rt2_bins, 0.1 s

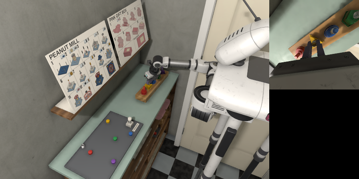R 659 -307 95, 28 -14 -95, -46 -89 0, 17. Base. Camera 233 817 1015, 34 -69 -64, -90 -44 1

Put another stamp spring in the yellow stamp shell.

0 128 128 128 128 128 128 188 128 128 128
